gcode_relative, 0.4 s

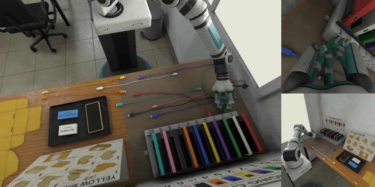R 700 498 847, 82 -4 -57, -20 -95 -22, 3, tips 0 -10 146, 26 -8 143, 10 9 146, 4 0 146, -6 0 150. Base. Camera 843 25 1599, -38 6 -92, 20 98 -2

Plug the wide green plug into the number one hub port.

G91 G1 X4.2 Y0.0 Z-1.7 A0.0 B0.0 C0.0 S0.0
M100 (thumb) 0.0 4.8 -2.7
M100 (index) -5.2 2.1 -1.9
M100 (middle) -3.0 -4.3 -3.9
M100 (ring) 2.7 -4.3 -4.2
M100 (little) 4.9 1.8 -4.5
